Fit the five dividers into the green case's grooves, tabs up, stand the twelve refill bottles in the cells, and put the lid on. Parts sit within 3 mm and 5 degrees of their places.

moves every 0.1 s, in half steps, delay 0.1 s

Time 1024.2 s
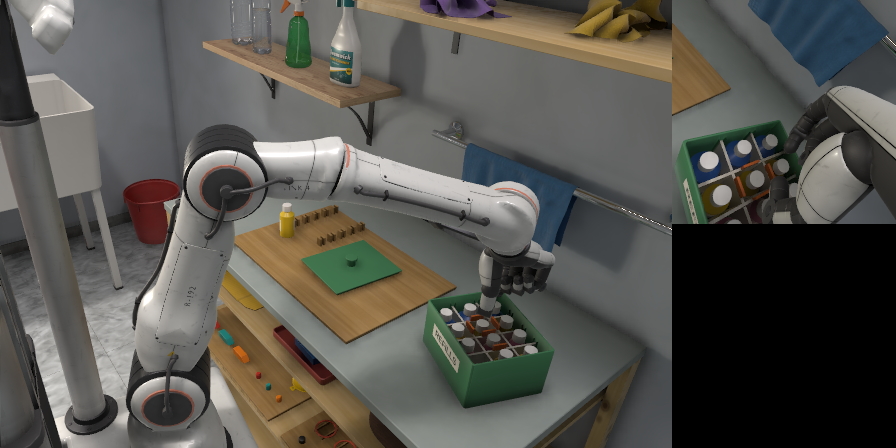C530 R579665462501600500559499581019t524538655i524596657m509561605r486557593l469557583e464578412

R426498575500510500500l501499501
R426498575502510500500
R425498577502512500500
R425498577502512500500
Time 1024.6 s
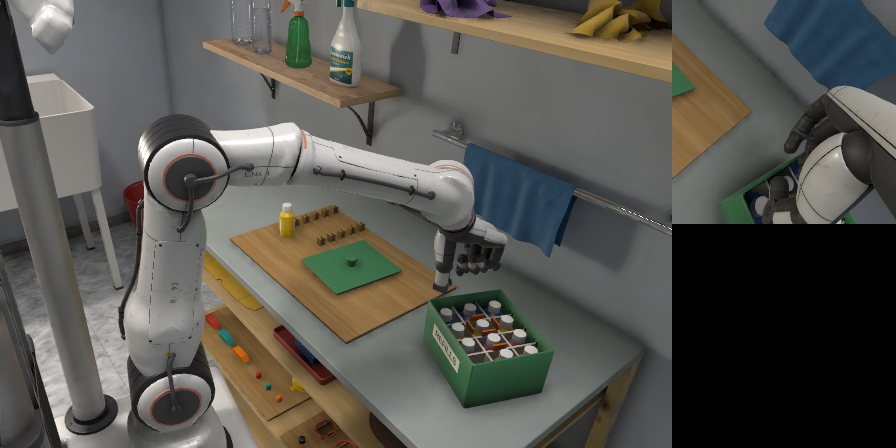C530 R561665481501600500567499574020t524538655i524596657m509562605r486557593l470555584e449575412

R427496577502510500500
R425498577502510502500
R425498577500512502500
R427498577500512500500
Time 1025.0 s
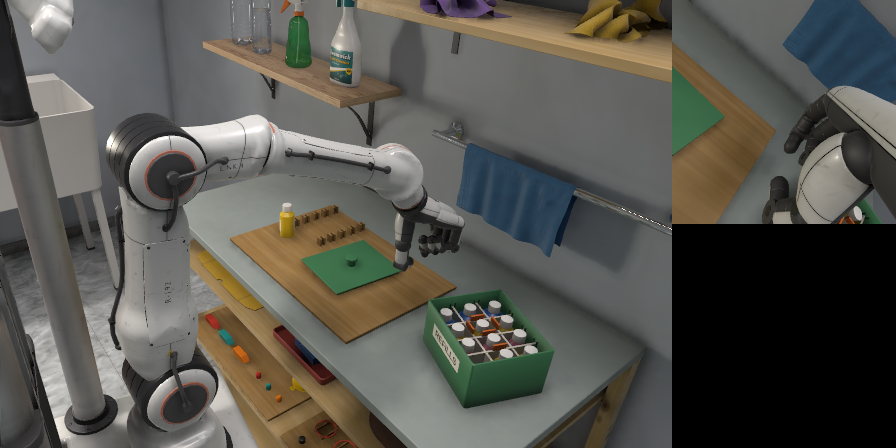C530 R545665498501600500573499568020t524538655i524596657m509562605r486557593l470555584e444575410

R427498577502510500500
R425500577502510502500
R425500577502512502500
R425500577502512502500
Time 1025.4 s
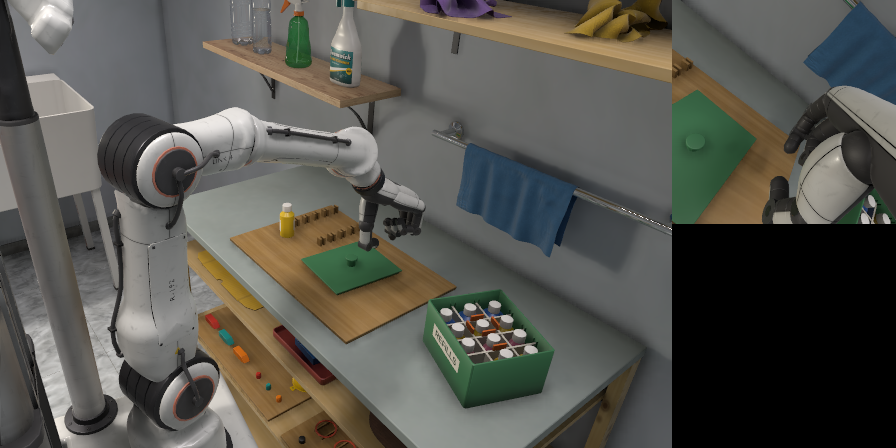C530 R531665513501600500578499562020t524538655i524596657m509562605r486557593l470555584e444575411

R425498577502512502500
R428500575502512502500
R428500575500510500500
R428500575500510500500
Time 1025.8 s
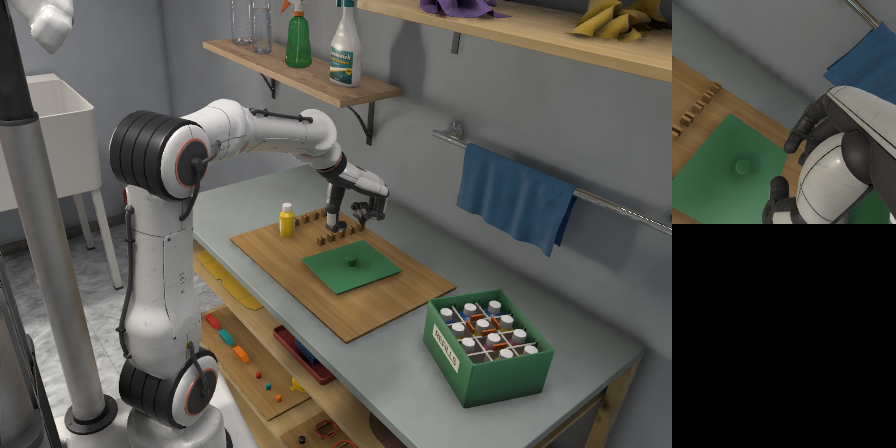C530 R513665532501600500585499553020t524538655i524596657m509562605r486557593l470555584e446576420

R428498575502510502500
R428500575502512502500
R428498575500512502500
R428500575500510502500
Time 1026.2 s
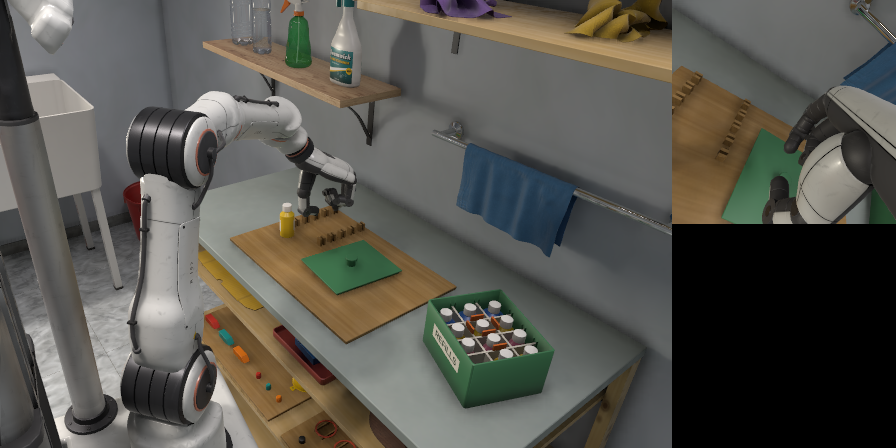C530 R497665549501600500589499545020t524538655i524596657m509562605r486557593l470555584e446579433

R428500575502510500500
R428506575502508500500
R430510572500506502500
R444512557500504502500
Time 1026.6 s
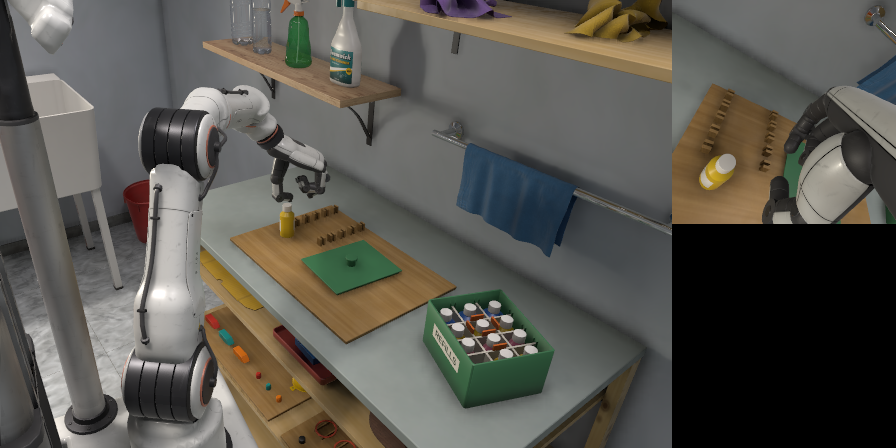C530 R483665564501600500592499539020t524538655i524596657m509562605r486557593l470555584e444583445

R463510539
R482504518
hold
hold
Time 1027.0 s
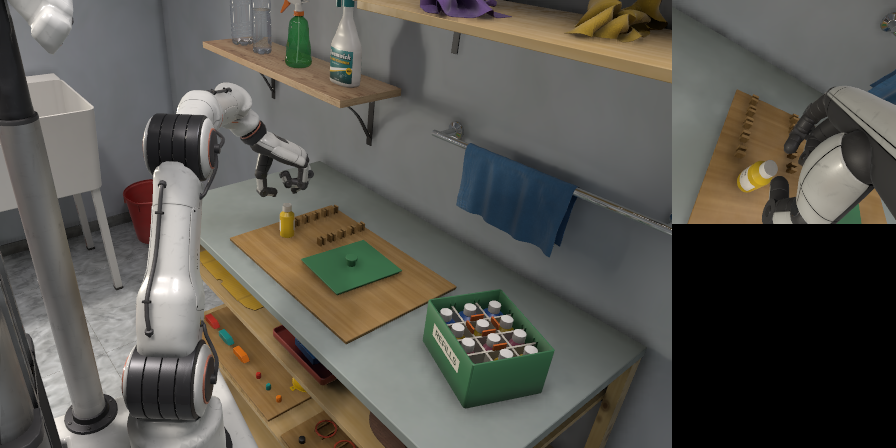C530 R474668574501600499593499537020t524538655i524596657m509562605r486557593l470555584e442588454

hold
hold
hold
R503498496
hold
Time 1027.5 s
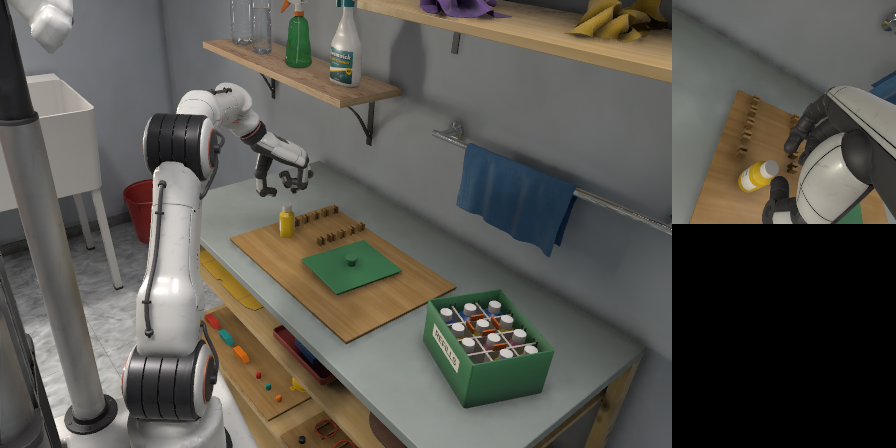C530 R474668574500600500593500537020t524538655i524596657m509562605r486557593l470555584e442588454

hold
hold
R508516501t501505500i500494500
R516536504
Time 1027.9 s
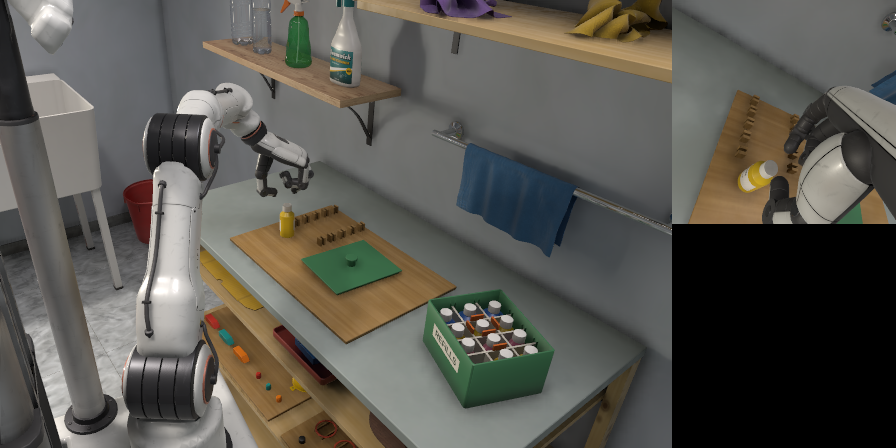C530 R475668573500600500593500537020t524538655i524596657m509562605r486557593l470555584e442588454

R514544502i501494500
R506534499
R500516498t500501499i500498499
Rt500498499
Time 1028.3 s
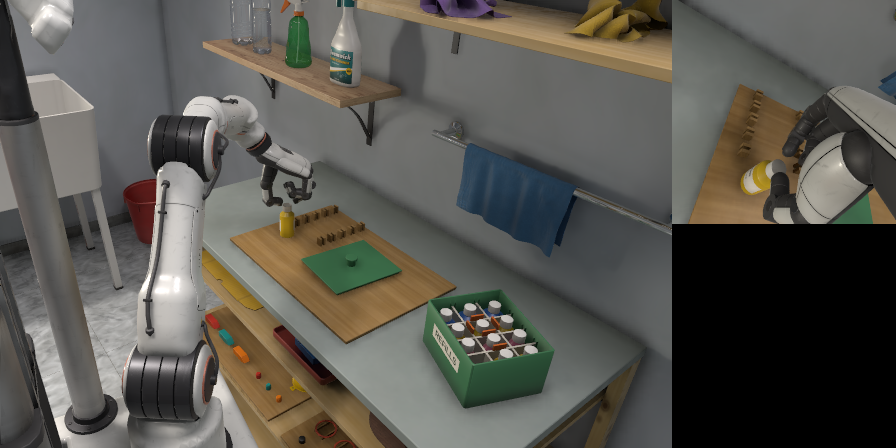C530 R477676574500600500593500538012t524543655i525590657m509562605r486557593l470555584e443590456

Rt500501499i500495498m500500499r500500499
Ri500499500m500500501r500500501
Ri500498500m500501500r500499500
R500498498500502500500t500502501i500499501m500500501r500500501
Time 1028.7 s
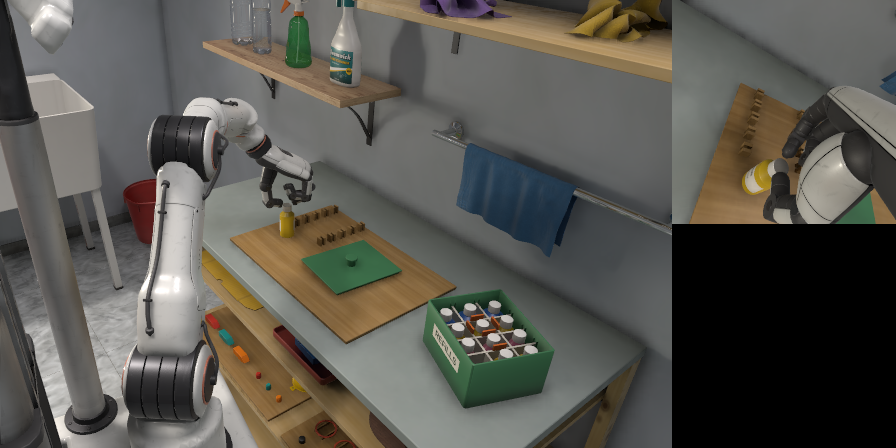C530 R477677574500600500593500537010t524543654i525587656m509561605r486557594l470555584e443590456

Rt500504500i501495500
Rt500504500
Rt500504500i501495500
Rt500499500i500499499
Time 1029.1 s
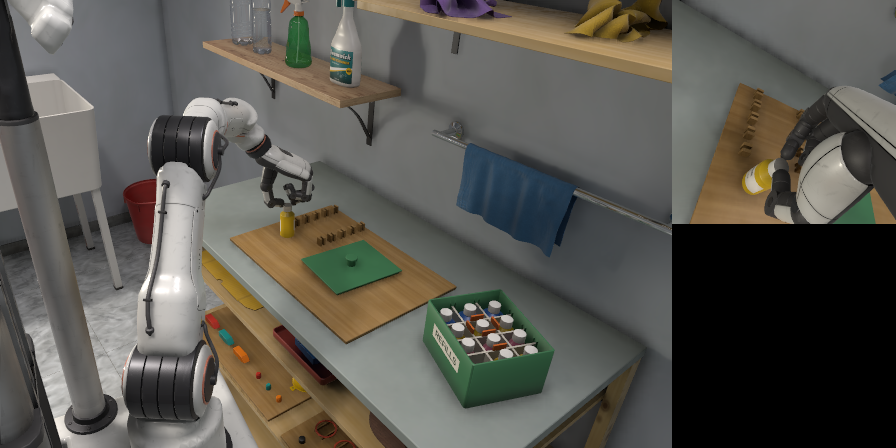C530 R477677574500600500593500537005t524546655i526584657m509561605r486557594l470555584e442590457

Rt501506497i501493496m500500497r500500497l500500498
Rt501512494i502488493m500499495r500500496l501500496
Rt502516493i503485492r500500496
R500494498m500500495r500500496l501501496
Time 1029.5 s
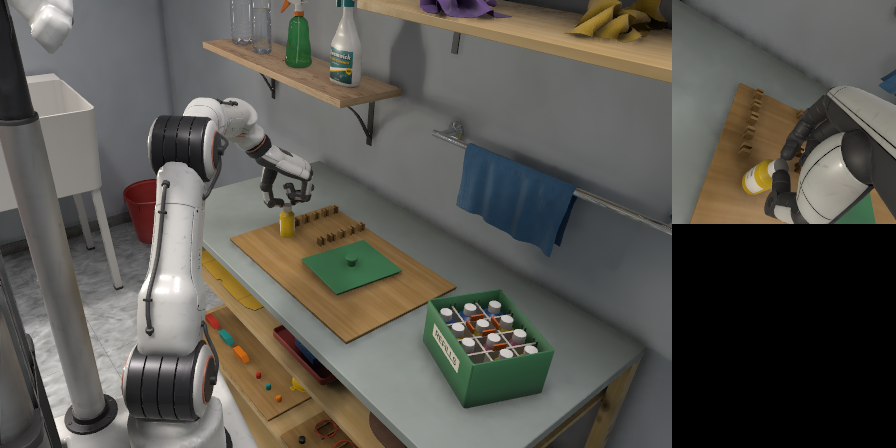C530 R477677574500600500593500537005t524546655i526584656m509561602r486557591l470555582e442590457

R500486498t502517493i503484492m500500495r500500496l501501496
R503462494t502517492i502484492r500500496
R508442485m500500496r500501496l500501497
R526432459502504500500t502517492m500500496r500501496l500501497
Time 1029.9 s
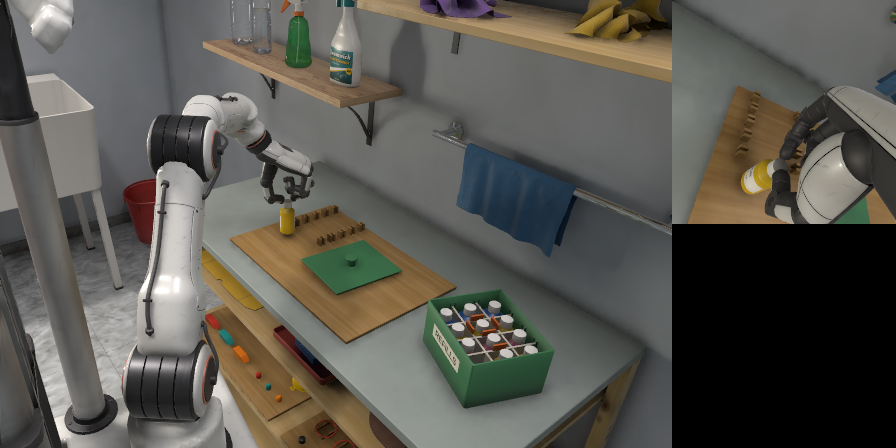C530 R478670573501600500593500537004t524546655i527583657m509561596r486557586l470557577e443588454

R543436433500508500500
R551438420500510500500m500501496r499501496l500501497
R551442420498512500500
R553446420498512500500
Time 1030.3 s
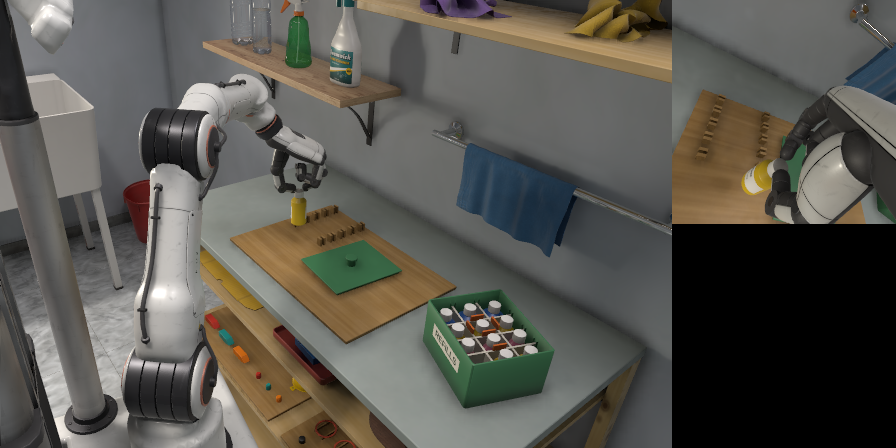C530 R486658560500600501595499531005t524546655i526583657m509562591r486558582l470558574e444583444

R555450416498510500500m500502498r500502499l500501499
R558460413498512500500
R558470411498512500500
R560482409498514500500r499502499
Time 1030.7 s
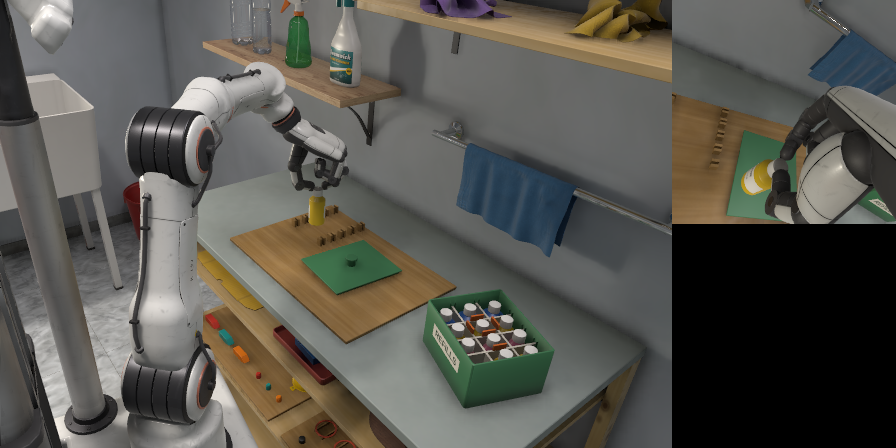C530 R498649542500600501597500523006t524546655i526584657m509564589r486560580l469559572e445578430

R561492407498514500500
R561498407496514499500
R561498405496512497500
R563498405498514498500
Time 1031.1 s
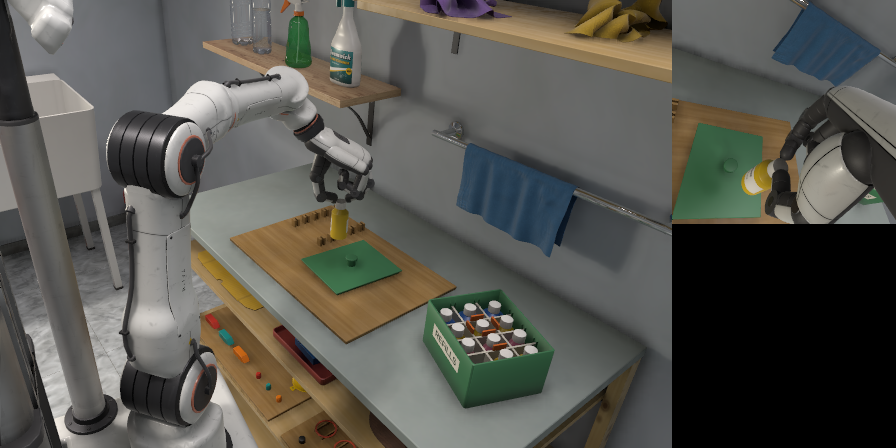C530 R511647523500600501599500513006t524546655i526584657m509564589r485561580l469559572e444576417

R563498407498514500500
R561500407498514500500
R561500407498514498500
R561498405498514498500
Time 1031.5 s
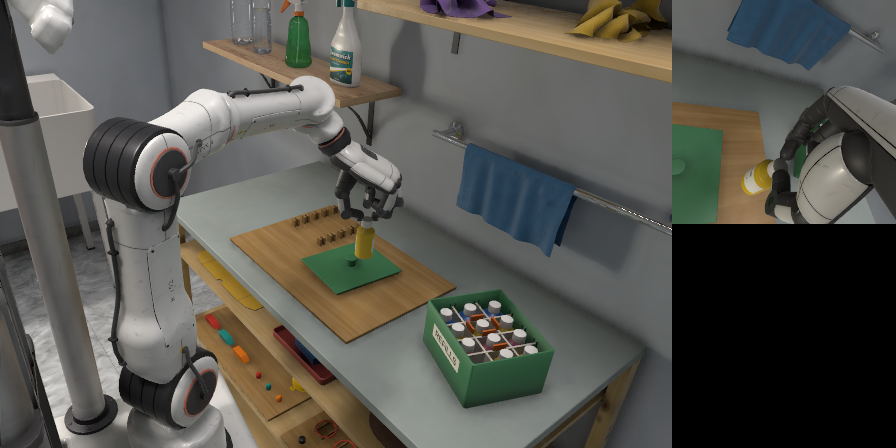C530 R524647503500600501600500504006t524547655i526584657m509564589r485561580l469559572e441575407

R561498407498512500500
R563500407496514497500
R563498407496514497500
R561500407498514498500
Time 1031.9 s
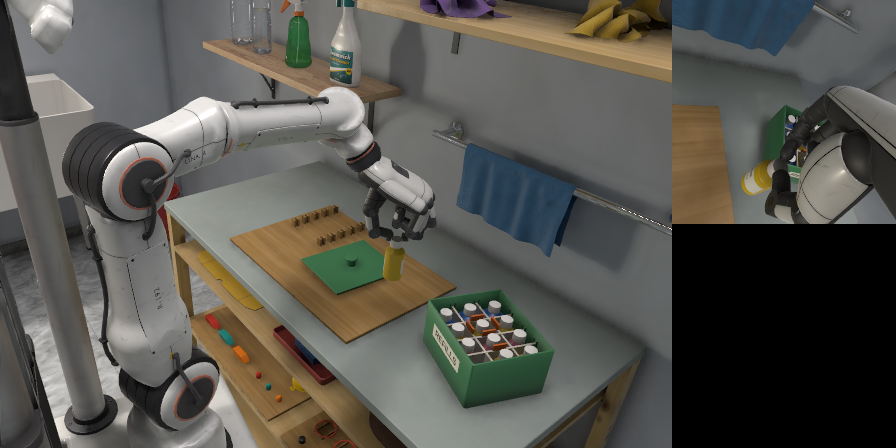C530 R538647483500600500600500494006t524547655i526584657m509564589r485561580l469559572e437575402

R561498405498514498500
R561498407498514498500
R563500407498514498500
R560500409498514498500
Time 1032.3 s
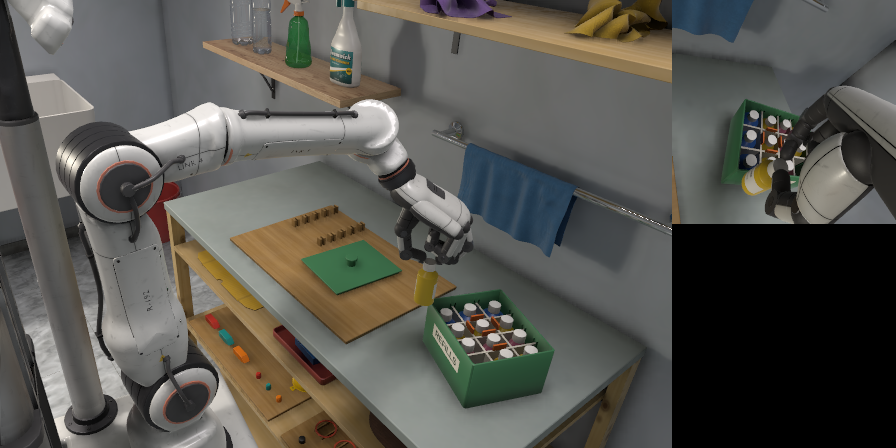C530 R551647463499600501599501484006t524547655i526584657m509564589r485561580l469559572e434575402

R561500407498512498500
R561502407498512498500
R558506411498510498500
R548510430496506497500
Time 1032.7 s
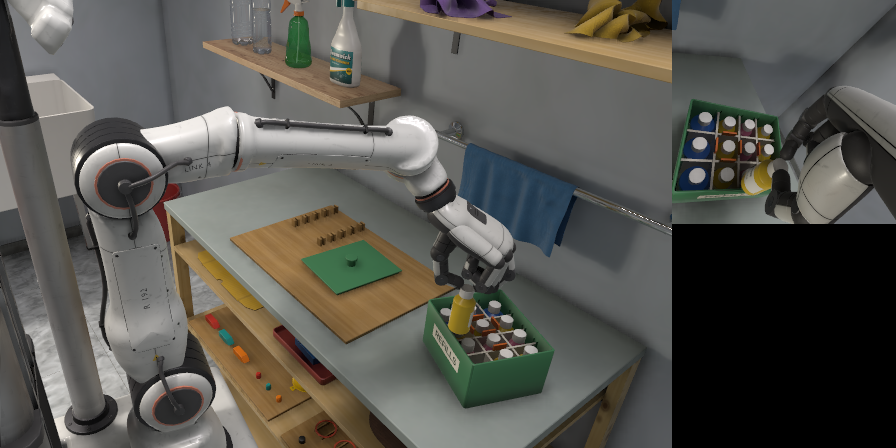C530 R564648443499600501597501476006t524547655i526584657m509564589r485561580l469559572e436575405

R533508450496504497500
R518504474
hold
hold
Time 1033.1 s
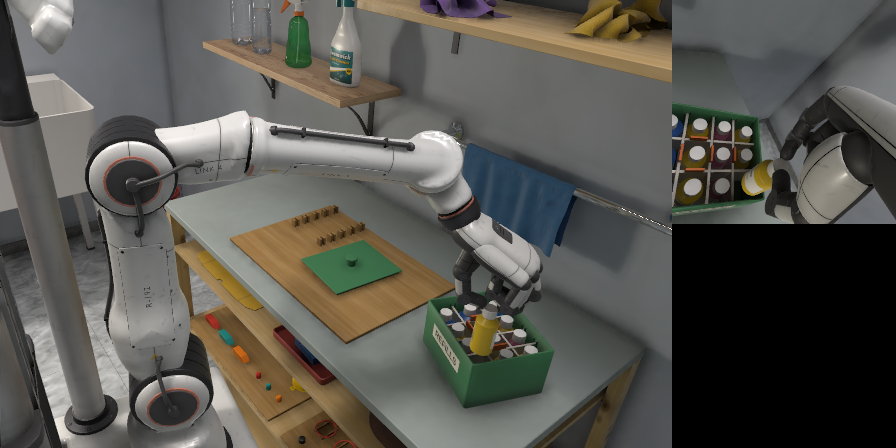C530 R570650434499600500597501474006t524547655i526584657m509564589r485561580l469559572e439575407

hold
hold
hold
Rt503517491
R498500502
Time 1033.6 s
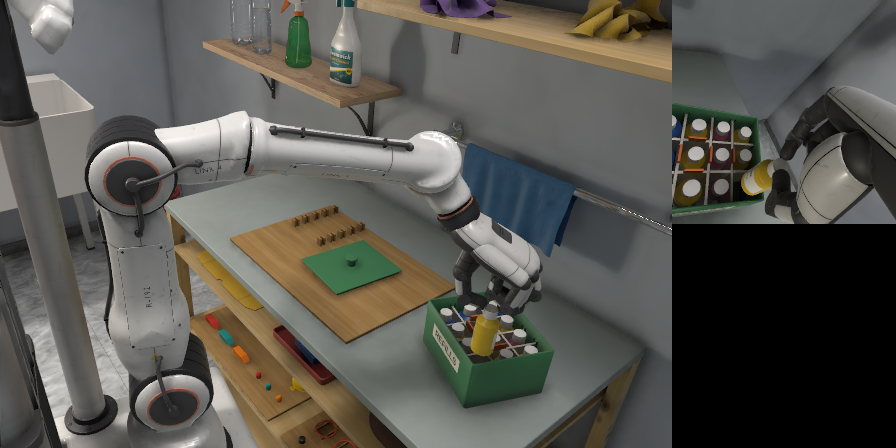C530 R570650434500600499596500474006t524547655i526584657m509564589r485561580l469559572e439575407

hold
hold
hold
R503516496
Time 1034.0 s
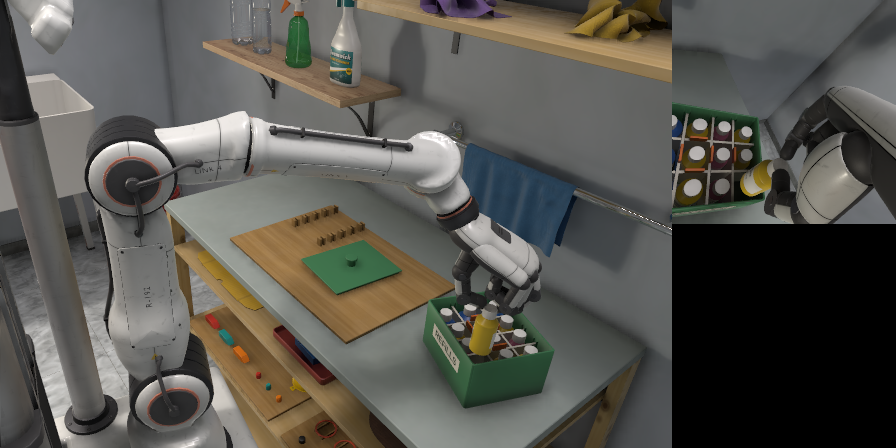C530 R570650434500600499596500474006t525547655i526584657m509564589r485561580l469559572e439575407

R505536493
R503554494500502500500
R498560498500502498500
R496572501497500494500
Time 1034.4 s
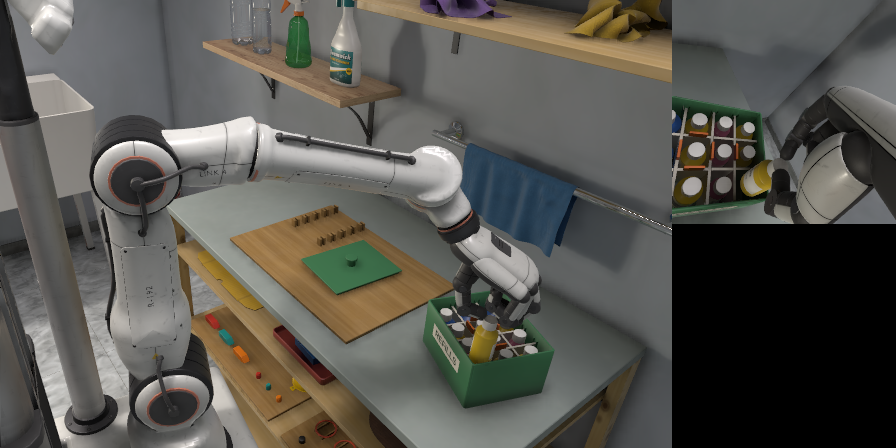C530 R571659434500600499596500473006t525547655i526584658m509564589r485561580l469559572e441575407

R496578503495500493500
R497562506497500496500
R498540502
R498516500500500498500
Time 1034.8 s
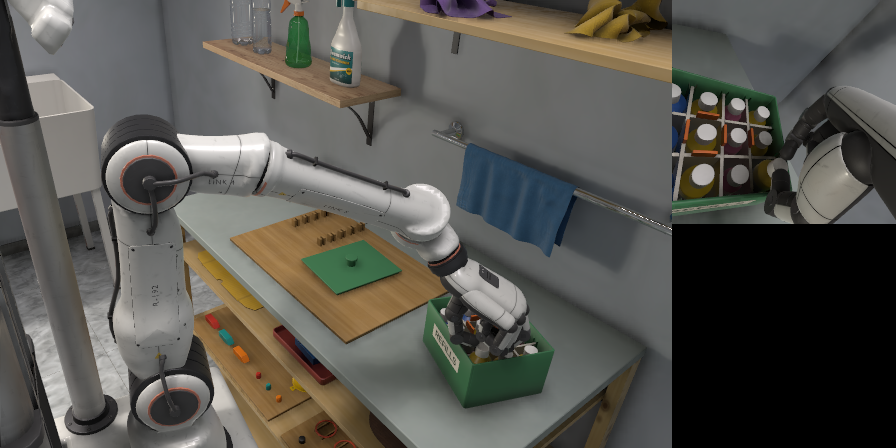C530 R571673434503600497596496473006t525547655i526584658m509564589r485561580l469559572e444575408

hold
hold
hold
Rt502513494i502487493
Rt500504498i500496498
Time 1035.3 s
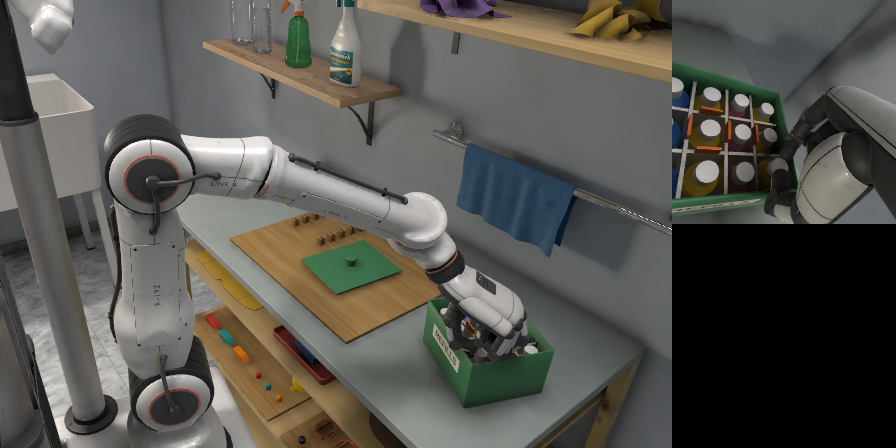C530 R570675434504600497596495473006t525547655i526584658m509564589r485561580l469559572e444575408

Rt500499500i500501500
R500496498t500498500
R500488498t500497500i500503500
R500480500t500495500i499507500m500499505r500498503l501498503
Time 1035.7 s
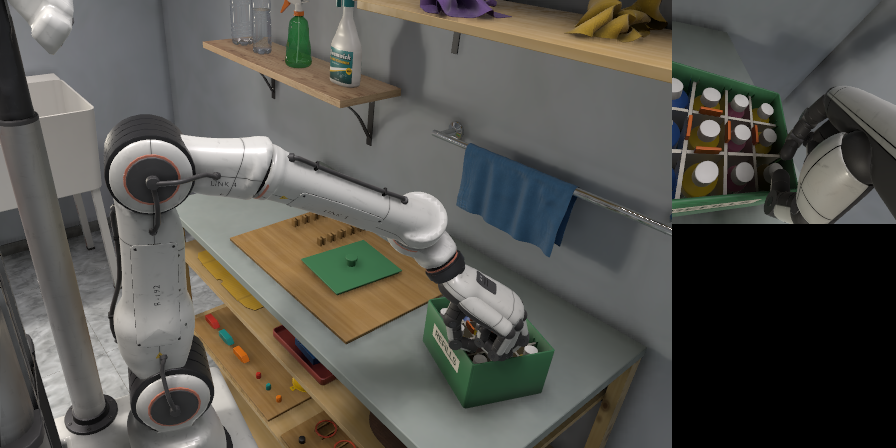C530 R571674434504600497596495473007t525546655i526584658m509564589r485561580l469559572e444575408

R502462498500496498500t499491501i498511499m500499508r501496505l500499505
R508448497500490498500t499494500m500499508r500497508l501497508
R519456494500482498500m500500509
R529476494500476498500m500500508l500500504
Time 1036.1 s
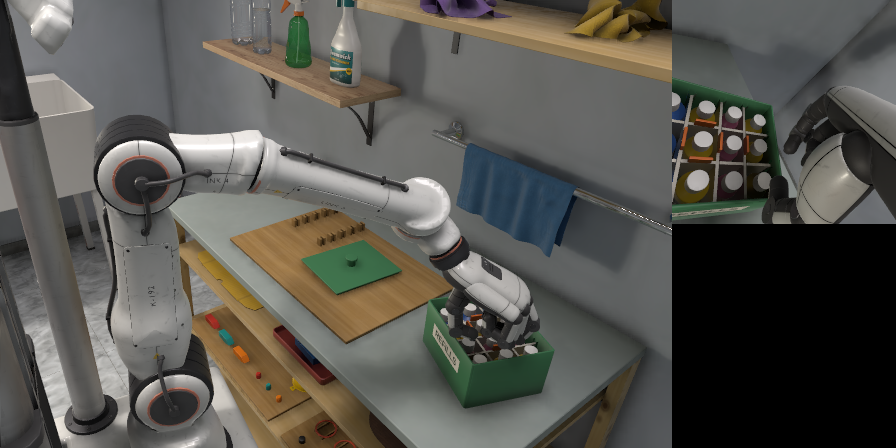C530 R572666434505600497597494478020t524538655i524595657m509562597r486557586l469557579e441575407

R533490492500472498500m500499507r500500503l500500502
R533490492503472496500r500500503l501500502
R533488492503472496500r500500503l501500502
R533488492503472496500i500499500r500500503l501500502
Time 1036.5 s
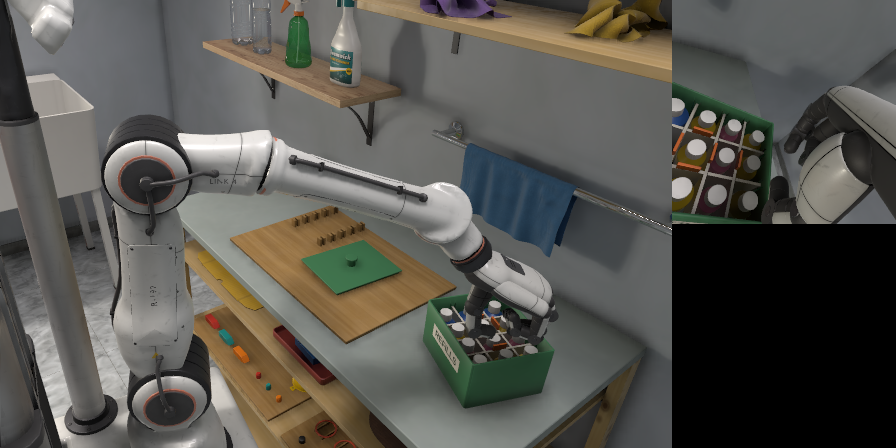C530 R580663433507600499600493502020t524538655i524596657m509561605r486557591l469556582e445575408

R531488492503472494500r500500503
R532488490503474494500l501499501
R525490491503478496500
R521492495503484496500l500499501
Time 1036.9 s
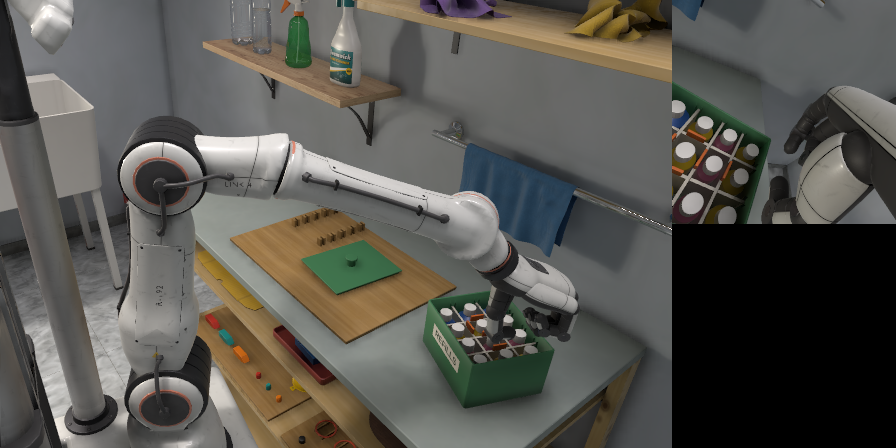C530 R587660431509600501597491521019t524538655i524595657m509561605r486557594l470556584e450575408

R510496497502492498500
hold
hold
hold
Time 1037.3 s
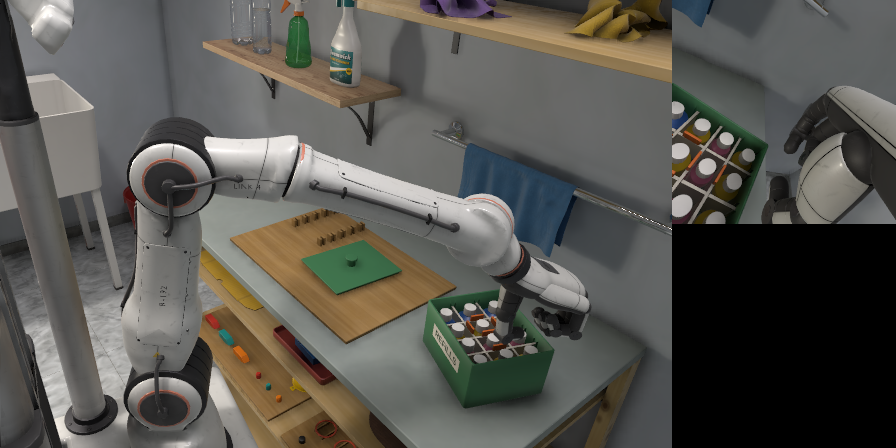C530 R589660431510600502596490525019t524538655i524595657m509561605r486557594l469555585e452576408

hold
Rt505503501i499504502m500500502
Rt536521503i498528510m499501520r500499507l501500502
Rt561547492i501568506m496542565r498513549l500500520
Rt563570472i509589488m496616562r491573576l489532557
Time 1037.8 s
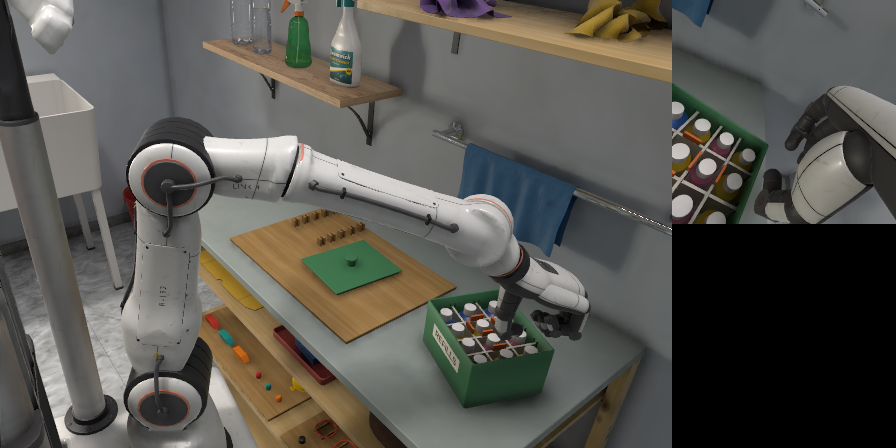C530 R589660431510600502596490525017t546548659i522612665m508561618r486556599l470555586e452576408

Rt531580454i512569478m498644521r490633546l475591552
Rt495567456i512535480m501608480r492633494l473609518
Rt483539473i507513489m502544475r497579467l482580485
Rt490515488i502501500m501508493l495529484
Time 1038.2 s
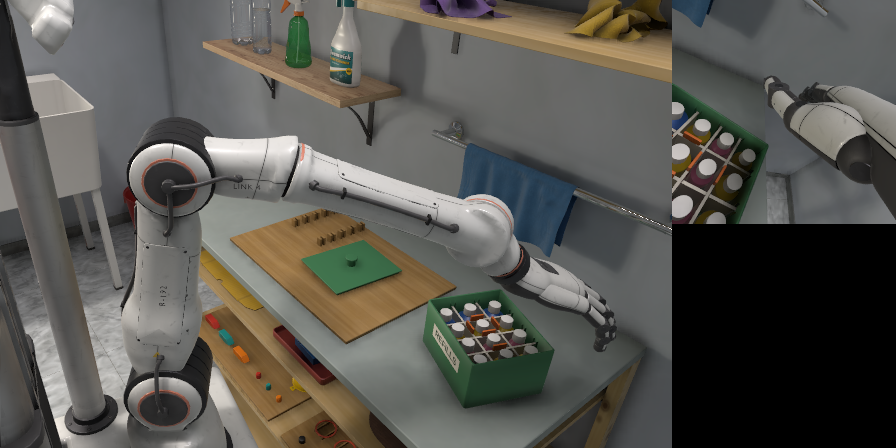C530 R589660431510599502596490525041t591639610i535696646m506707656r475693651l444652639e452576408

Rt499490508i492470524m499471517r500494505
Rt493470518i487423539m499403522r503437531l503475513
Rt477450519i489388529m501363476r508374508l516417510
Rt459439504i497402508m504390436r510372452l524394469
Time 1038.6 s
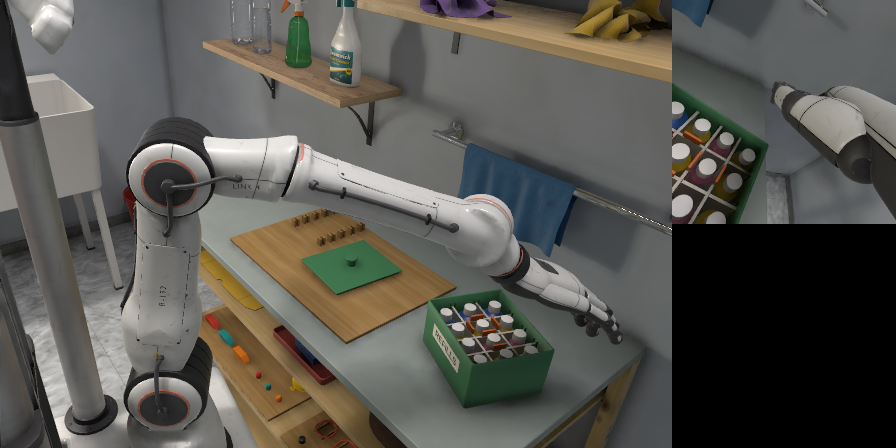C530 R589660431510600502596490525000t579626621i525647677m505643678r477665666l444650639e452576408

Rt458446494i502442495m502450435r507420429l519421446
Rt470465490i501482496l512473447
R500498500t488487493i500496499m501499491l504498477
Rt496498497i500496499r500500492l502501492
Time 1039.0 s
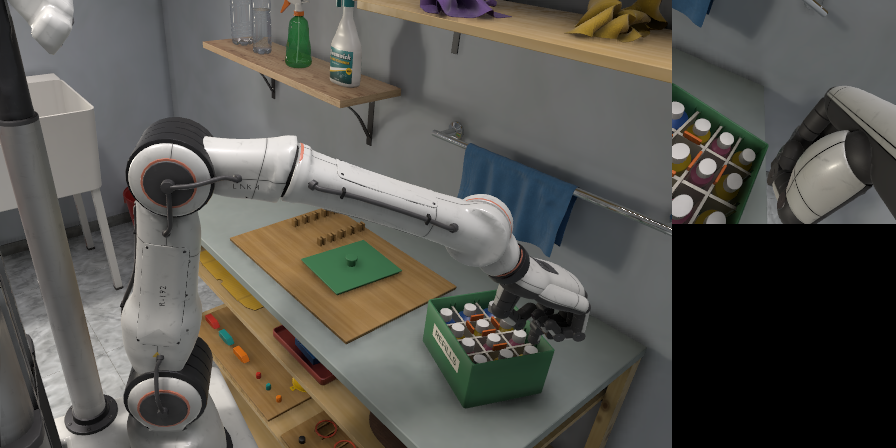C530 R589660431510599502596490525000t533563617i525570677m508562607r486556600l468555587e451576408

R501502504501496496500t498499498r500501493
R507506509503490490500m500500499r500501495
R512510514506486487500t498499498
R516514516506482483500t499500499
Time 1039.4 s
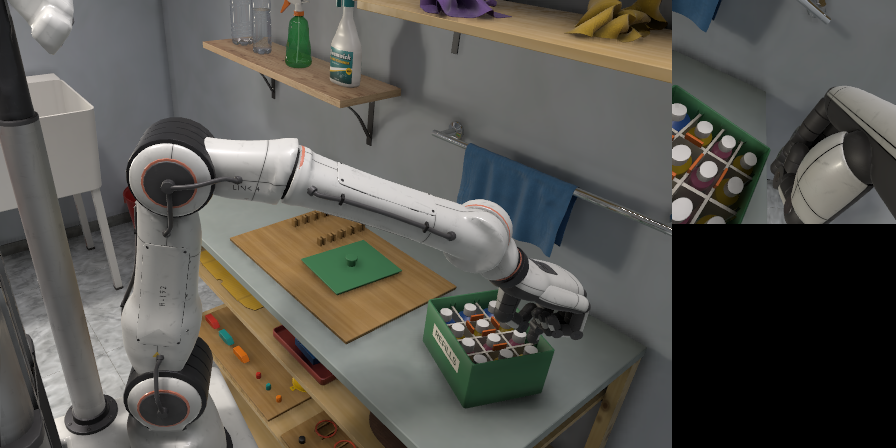C530 R590661433515599505594484531000t531563615i525568677m509562606r486557594l469555585e452576408

R516516516507482481500t499500499
R516514514508484483500
R516514516508484483500
R516516516511482481500
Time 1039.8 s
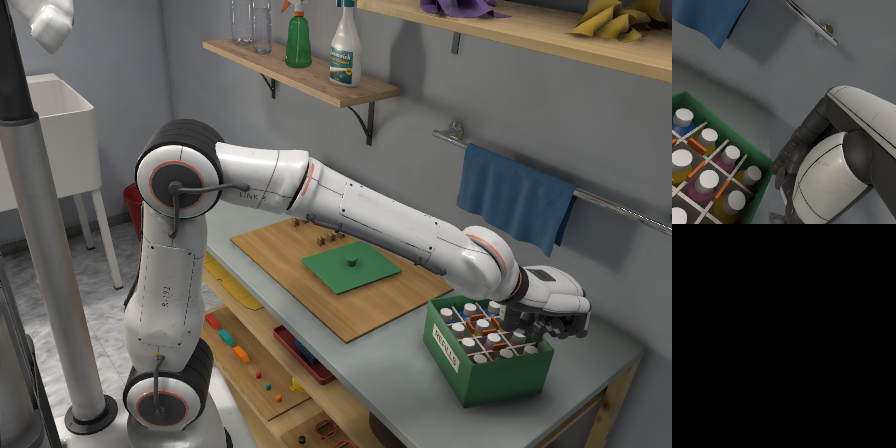C530 R594664437525596511587473541000t530563614i525568677m509562605r486557594l469555585e454576408

R516516516511482481500
R517512512510484485500
R513508512508488489500
R507504505505494493500
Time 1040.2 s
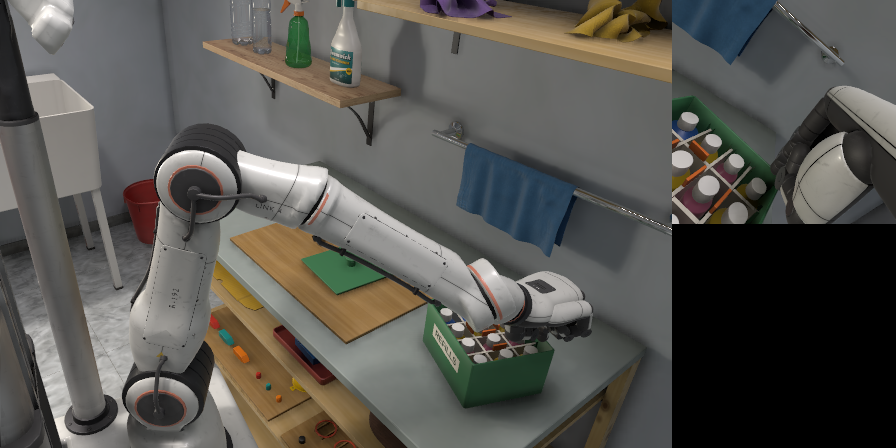C530 R599667441534592521577460549000t530563614i525568677m509562605r486557594l469555585e460577408

hold
R498498500502500498500
hold
hold
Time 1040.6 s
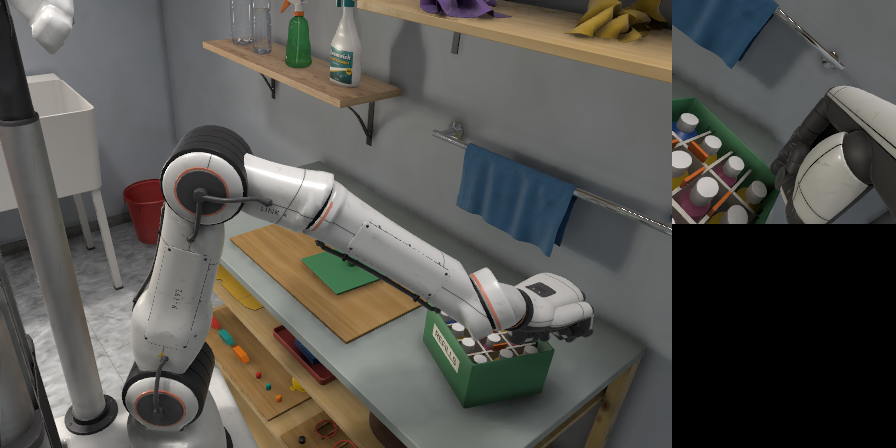C530 R599668442536590523576457550000t530563614i525568677m509562605r486557594l469555585e462577407

hold
hold
R500516500
R500532500
R500532500
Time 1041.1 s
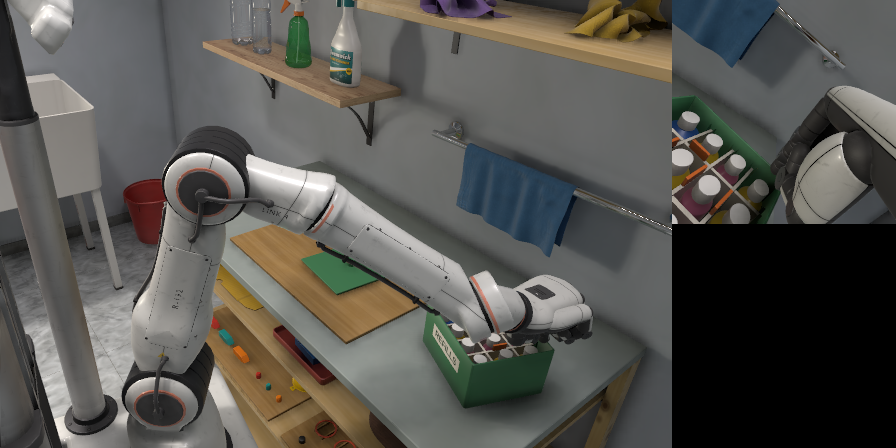C530 R599671442536590523576457550000t530563614i525568677m509562605r486557594l469555585e464578407

R500520498i500499500
R500514498
R498512500i500501500
R496508499
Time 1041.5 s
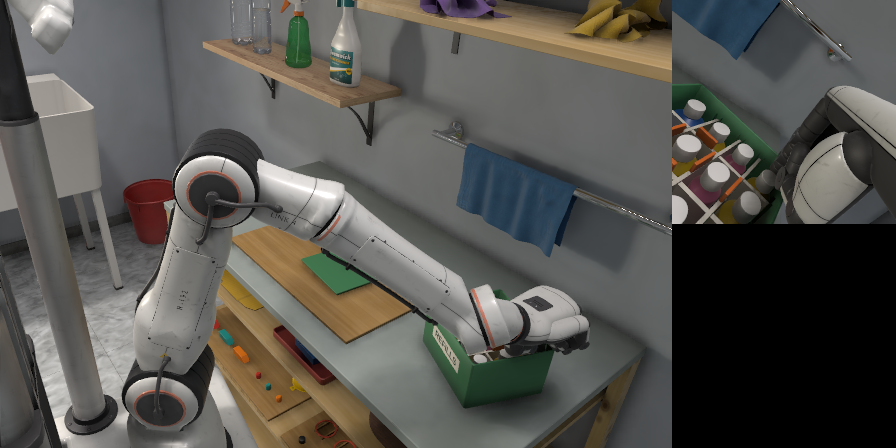C530 R600675442536590523576457550000t530563614i525566676m509562605r486557594l469555585e466579407

R494502499i499502501
Ri499503501
R494498497
R495496495
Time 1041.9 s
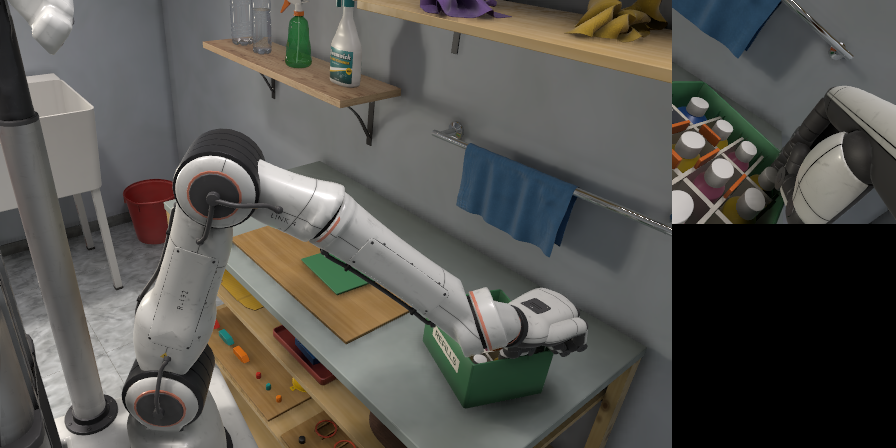C530 R599676442536590523576457550000t530563614i524569677m509562605r486557594l469555585e465578407

R497498494i500499500
hold
hold
R498498502
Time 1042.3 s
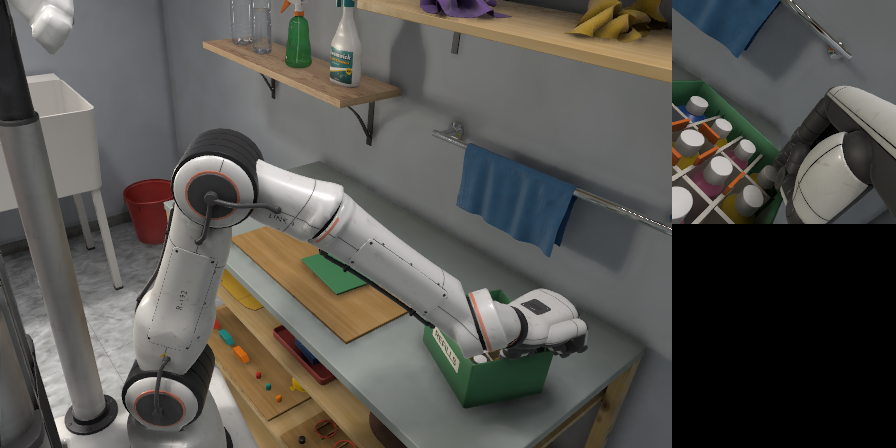C530 R599675441536590523576457550000t530563614i524569677m509562605r486557594l469555585e465578407

R497498506
R497498508i500499500
R495498505
Ri500499500
